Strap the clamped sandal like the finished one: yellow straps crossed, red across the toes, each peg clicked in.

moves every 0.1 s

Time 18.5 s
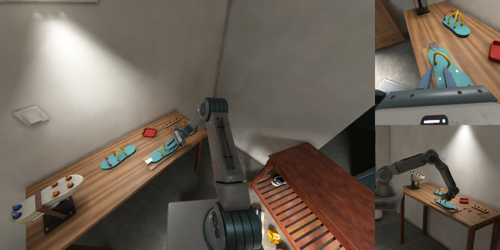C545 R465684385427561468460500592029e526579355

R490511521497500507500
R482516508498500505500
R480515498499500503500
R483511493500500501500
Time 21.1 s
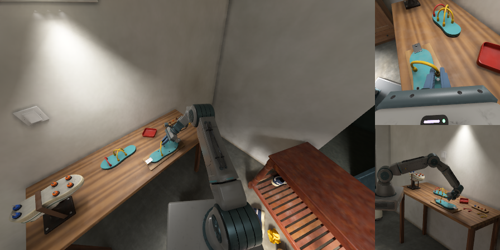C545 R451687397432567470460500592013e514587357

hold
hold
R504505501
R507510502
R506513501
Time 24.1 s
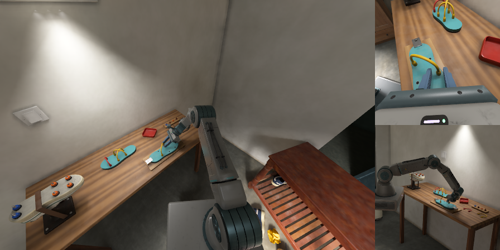C545 R455690397432566470460500592029e516590358

R523462490
R525455483e513452483
R524452477
R523452474
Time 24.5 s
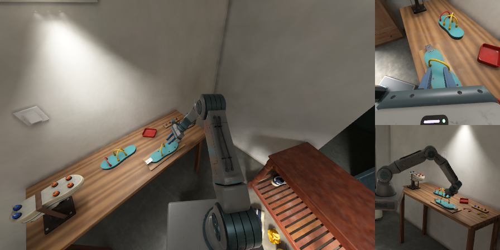C545 R464675391431566471460500592029e522573352

R523453472
R521453471
R519453469
R518454468
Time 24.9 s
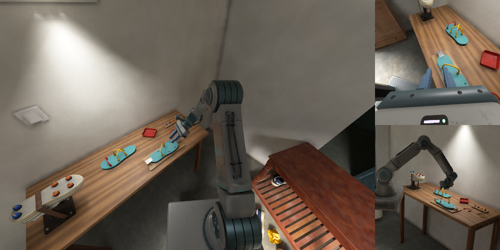C545 R473654378431567471460499592029e527553339

R518455468
R516460472
R513466476499500500500
R509477483
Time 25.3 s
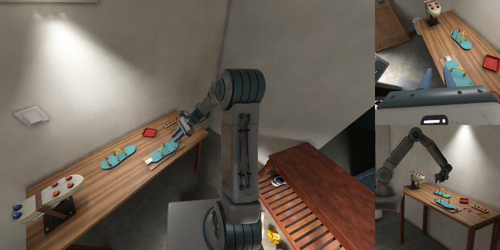C545 R479639367431567471461500592029e531540324

hold
R501498498
hold
hold
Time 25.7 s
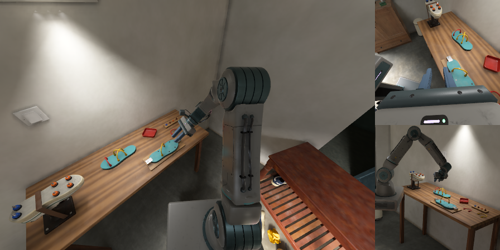C545 R480637366432567470460500592029e531538321

hold
B503500505
B509500513
B516500525
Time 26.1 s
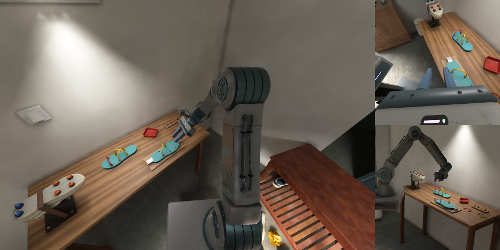C545 R480637366432567470460500592029e532538321

R499500501 B523501535
R499500500 B529501545
B535502553
R499501500 B540502559
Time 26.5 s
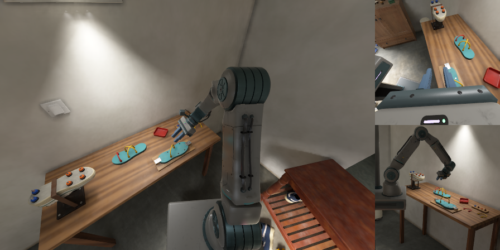C545 R480637366432566470460500592029e533538320

B544503567
B548503572
R499500500 B552504579
R499500500500499500500 B555504582
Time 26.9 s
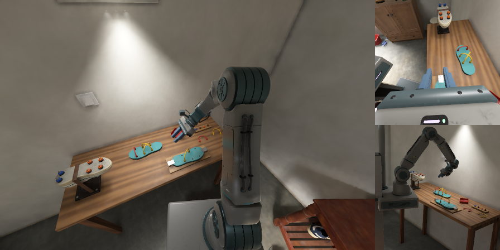C545 R479637365432566470460500592029e533538319

B557505585
B558505586
B558505587
B558505585
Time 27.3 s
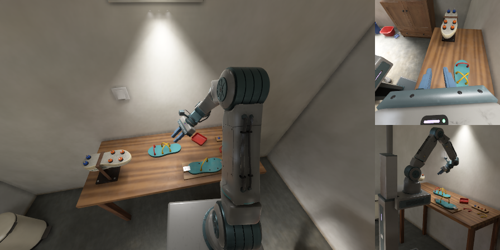C545 R479637365432566469459500591029e533538319

B557505583
B554505580
B551504576
B548504570
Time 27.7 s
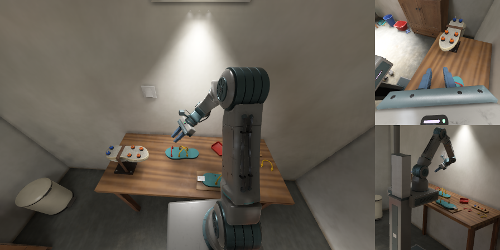C545 R479637365432566469459500591029e533538319

B544503563
B539503558
B533502549
R501499500 B527502540
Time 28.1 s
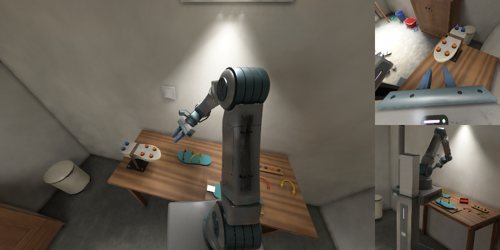C545 R479637365432566469459500591029e532538320

B521502530
R501500500500501500500 B515501521
R501500499 B508501512
hold
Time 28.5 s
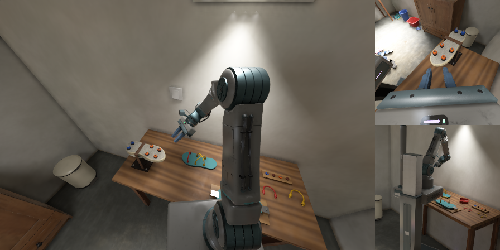C545 R480637365432567470460500592029e531538321

hold
hold
hold
hold
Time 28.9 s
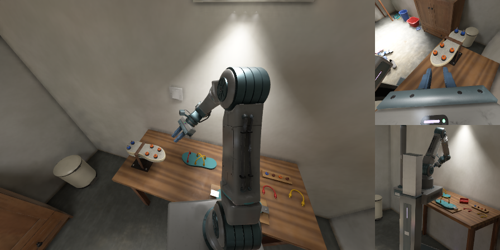C545 R480637366432567470460500592029e531538321

hold
hold
hold
hold
hold
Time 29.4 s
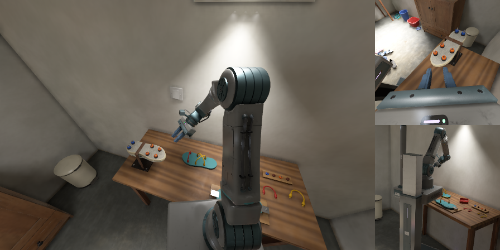C545 R480637366432567470460500592029e531538321

R506499498495505496500 B500500500
R515499495489510492500
R532502489484516489500
R547506484482519487500
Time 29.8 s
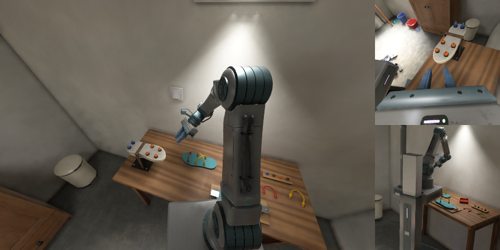C545 R484637364434568470469512594029e532536319

R558509481481520485500
R561511479482519486500
R563513479483519486500
R564514479484518487500
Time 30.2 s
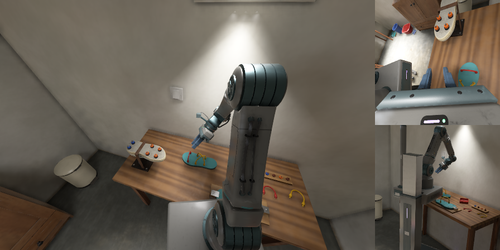C545 R510642355439573470504541591029e536534316

R563514479485518487500
R563515479486517488500
R563515479486517488500
R563515479486517488500
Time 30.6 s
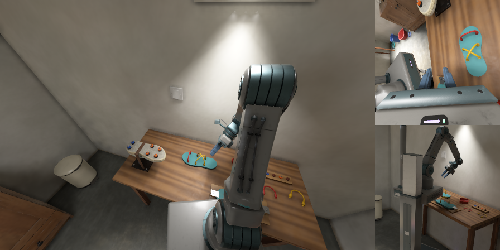C545 R535648347444577469534556576029e542535317

R563515479487517487500
R563516479488517488500
R563516479489517488500
R563517479489517488500
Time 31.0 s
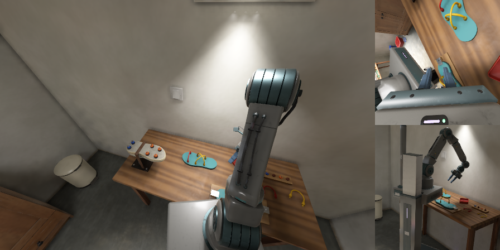C545 R561654338449580469560560554029e549539321

R563517479489517488500
R562517480489518488500
R563517480489518488500
R562518480490518488500
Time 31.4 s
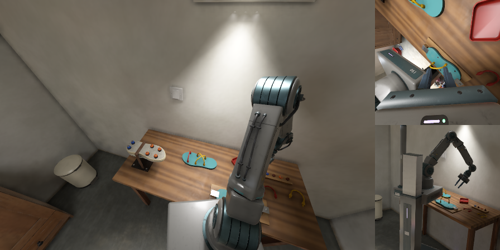C545 R586661330453583468579555527029e559546327

R562518479490517488500
R562518480491517488500
R562519480491518488500
R562520479491519488500
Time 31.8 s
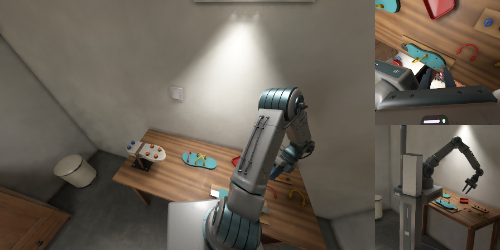C545 R611668321459585468590543499029e572558333

R562520479491519488500
R562520480492519488500
R561521481492519488500
R561523480492520488500
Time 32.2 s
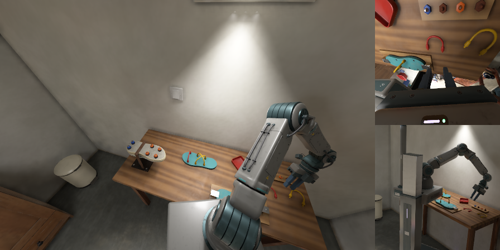C545 R636676313464587468591527469029e586573335

R560525481493520487500
R558525481493521487500
R549524484494519488500
R539523488495517490500
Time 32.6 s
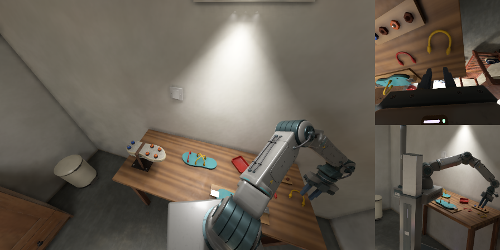C545 R659686305469590468581507442029e601590331

R526520493497511493500
R516517496498506496500
R507510499
R502504500500500499500
